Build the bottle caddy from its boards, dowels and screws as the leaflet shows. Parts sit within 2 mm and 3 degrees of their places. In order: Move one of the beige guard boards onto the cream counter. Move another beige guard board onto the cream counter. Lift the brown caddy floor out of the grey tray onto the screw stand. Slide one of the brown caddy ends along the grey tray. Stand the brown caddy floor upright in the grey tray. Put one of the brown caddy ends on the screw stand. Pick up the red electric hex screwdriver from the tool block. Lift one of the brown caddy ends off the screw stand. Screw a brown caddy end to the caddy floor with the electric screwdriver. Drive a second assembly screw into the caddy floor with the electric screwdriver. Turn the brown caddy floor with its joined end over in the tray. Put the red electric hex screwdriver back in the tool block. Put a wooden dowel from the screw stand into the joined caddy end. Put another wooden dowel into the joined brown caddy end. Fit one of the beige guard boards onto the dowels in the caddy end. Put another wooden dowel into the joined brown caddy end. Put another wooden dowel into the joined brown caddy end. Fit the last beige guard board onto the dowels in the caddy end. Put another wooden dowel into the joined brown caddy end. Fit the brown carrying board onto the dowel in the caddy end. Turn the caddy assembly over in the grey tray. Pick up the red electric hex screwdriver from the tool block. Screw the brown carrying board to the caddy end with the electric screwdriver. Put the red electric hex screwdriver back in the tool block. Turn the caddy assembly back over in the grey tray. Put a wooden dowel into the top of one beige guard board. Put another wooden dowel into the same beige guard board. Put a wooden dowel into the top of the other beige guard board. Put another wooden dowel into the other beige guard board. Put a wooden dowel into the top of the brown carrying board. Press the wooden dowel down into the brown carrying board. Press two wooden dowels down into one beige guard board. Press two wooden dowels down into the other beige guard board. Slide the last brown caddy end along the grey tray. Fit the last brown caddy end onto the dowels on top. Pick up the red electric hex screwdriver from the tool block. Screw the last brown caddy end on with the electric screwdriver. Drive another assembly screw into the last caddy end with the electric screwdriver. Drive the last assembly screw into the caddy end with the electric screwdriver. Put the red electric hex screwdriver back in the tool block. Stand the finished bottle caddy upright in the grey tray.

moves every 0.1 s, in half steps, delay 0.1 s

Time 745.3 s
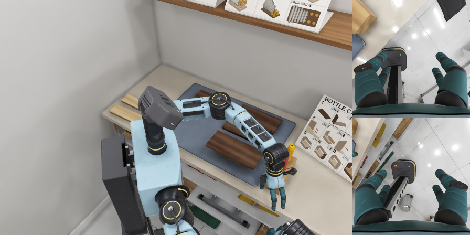C545 R571771354496598521517522404095t519444631i519556631m481556631r481444631e509725302 L579779409503598480518480404096t519557631i519444631m481444631r481556631e533720484

hold
R498498504
hold
hold
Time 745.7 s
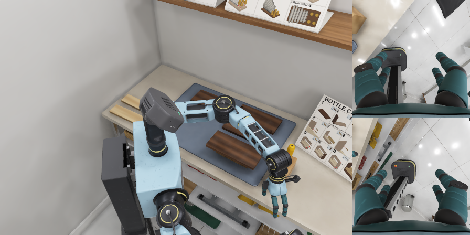C545 R569771349497598521513521403095t519444631i519556631m481556631r481444631e505725299 L579779404503598480514480403096t519557631i519444631m481444631r481556631e536720480

hold
hold
L494502526502498498500t500488500i500512500m500512500r500488500
L490504556504494498500
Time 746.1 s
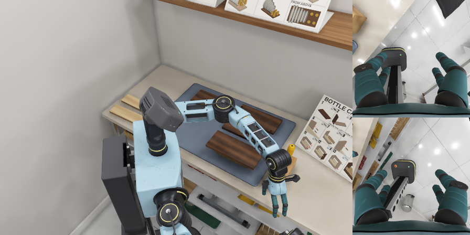C545 R569771349497598521513521403095t519444631i519556631m481556631r481444631e505725299 L579779404502598480514480403096t519557631i519444631m481444631r481556631e536720480

L485508586506490496500t500489500i500511500m500511500r500489500
L483510604508488496500t500491500i500515500m500515500r500485500
L479512622510486496500t500498500i500502500m500502500r500498500
L479514636510486496500t500487499i500519498m500519498r500481498
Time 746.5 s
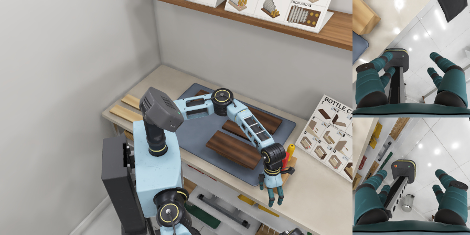C545 R569771349497598521513521403095t519444631i519556631m481556631r481444631e505725299 L577781416506598483518482403069t519543631i519457631m481457631r481543631e535718491

L477514646512484496500t500502500i500496500m500496500r500504500
L475516652512484496500
L475516654514484494500
L475516654514484494500e441490596
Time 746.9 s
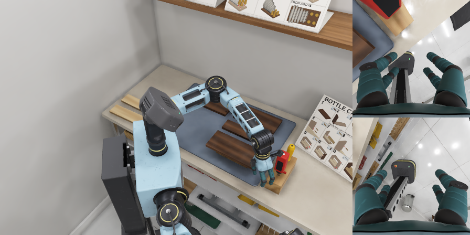C545 R569771349497598521513521403095t519444631i519556631m481556631r481444631e505725299 L574783440510599490526487404062t519540631i519462631m481462631r481538631e529717510

L475516652514484494500
L475516652514482496500
L475518654514482496500
L477518654514482496500
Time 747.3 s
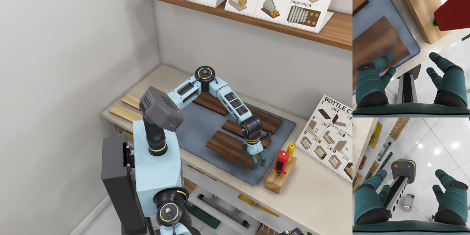C545 R569771349497598521513521403095t519444631i519556631m481556631r481444631e505725299 L570786466515599498535493407069t519543631i519457631m481457631r481543631e517716527

L477518654514482494500
L475516654514482494500e412512561
L475518654514484494500e412516553
L475516654512484494500e408518547
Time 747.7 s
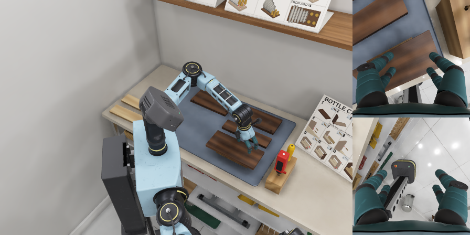C545 R569771349497598521513521403095t519444631i519556631m481556631r481444631e505725299 L567789492519598507545498411070t519543631i519457631m481457631r481543631e502718540

L475518652512484492500e410524539
L477516654512482490500
L477518654512482490500
L475518654512484490500
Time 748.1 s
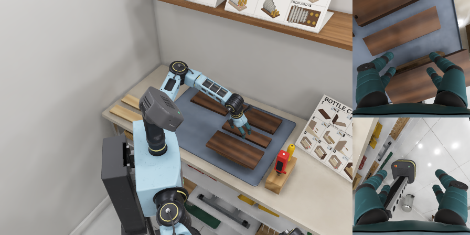C545 R569771349497598521513521403095t519444631i519556631m481556631r481444631e505725299 L563792518522596514553500415070t519543631i519457631m481457631r481543631e486722547

L475518654512484490500
L475516654512484488500
L475516654512484488500
L475518654512484488500
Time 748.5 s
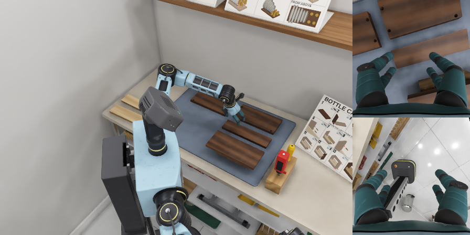C545 R569771349497598521513521403095t519444631i519556631m481556631r481444631e505725299 L559795544526594522561502420070t519543631i519457631m481457631r481543631e472727550

L475518654512484488500
L475516654512484488500
L475516654512484488500
L475516654512482488500
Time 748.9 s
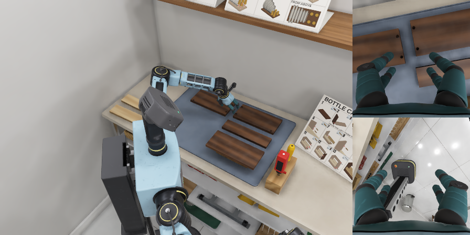C545 R569771349497598521513521403095t519444631i519556631m481556631r481444631e505725299 L556798570530591530568502426070t519543631i519457631m481457631r481543631e465729550

L477516650512482488500
L477514646512484488500
L479512634512486488500
L479510620512488490500
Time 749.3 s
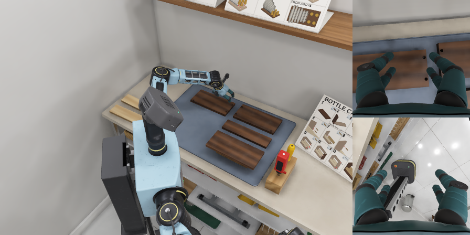C545 R569771349497598521513521403095t519444631i519556631m481556631r481444631e505725299 L552802596533587537575501433070t519543631i519457631m481457631r481543631e466730550

L483510600510490492500
L487510582508490494500
L490514556
L494518530
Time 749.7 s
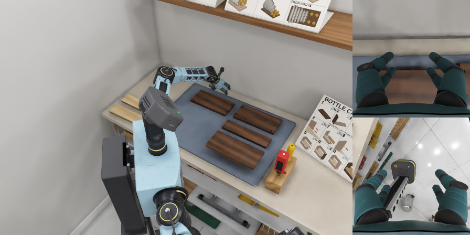C545 R569771349497598521513521403095t519444631i519556631m481556631r481444631e505725299 L549803613534584543578500438070t519543631i519457631m481457631r481543631e471730550

L496516512504498498500
hold
hold
hold
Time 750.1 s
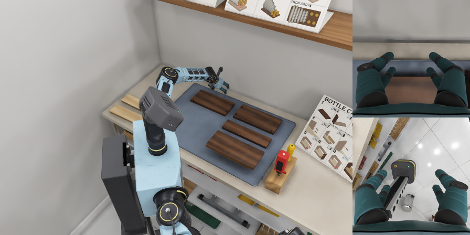C545 R569771349497598521513521403095t519444631i519556631m481556631r481444631e505725299 L549807618535582546580500440070t519543631i519457631m481457631r481543631e474731550

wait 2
L500498498
L500498496
L500498494
hold
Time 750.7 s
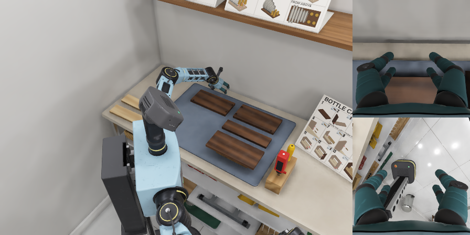C545 R569771349497598521513521403095t519444631i519556631m481556631r481444631e505725299 L549807618535582546580500440070t519543631i519457631m481457631r481543631e474731550

hold
hold
L498512500
L496526502
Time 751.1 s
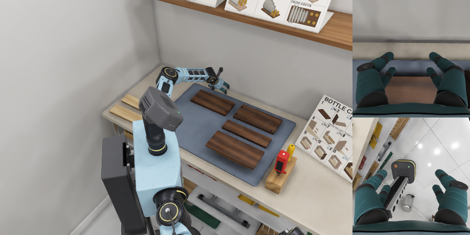C545 R569771349497598521513521403095t519444631i519556631m481556631r481444631e505725299 L549807618535582546580500440070t519543631i519457631m481457631r481543631e474731550

L496538500
L496540500
L496536500
L496528498
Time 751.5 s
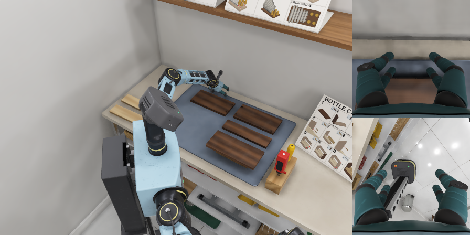C545 R569771349497598521513521403095t519444631i519556631m481556631r481444631e505725299 L549813618535582546580500440070t519543631i519457631m481457631r481543631e477733549

L492516490500500500500
L486508480
L478500470
L470500462
